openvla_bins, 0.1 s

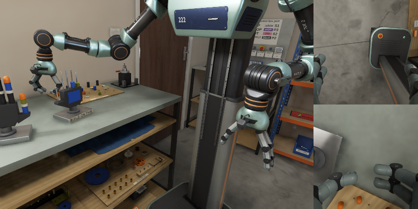R -494 -52 858, -14 92 36, -99 -15 0, 22, tips 0 -20 129, 12 19 131, -12 19 131. L 275 146 595, -4 93 36, -63 -30 71, 126, tips 0 75 145, 12 -74 147, -12 -74 147. Base. Camera 1226, 4 -93 -36

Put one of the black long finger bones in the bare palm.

128 129 129 128 128 128 46 128 128 128 128 128 128 128 128 128 128 130 128 128 128 128 255 128 128 128 128 128 128 128 128 128 128 128 128
